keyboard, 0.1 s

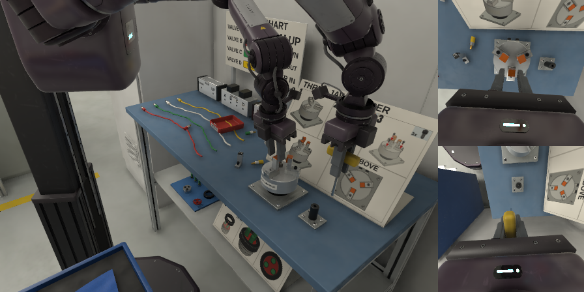R 258 365 514, 0 100 0, 80 0 60, 17. L 159 437 687, 18 98 13, 57 0 -82, 27. Base. Camera 581, 0 51 86, 100 0 0

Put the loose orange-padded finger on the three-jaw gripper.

R> x17 L> a5 r9 w6 e7 j1
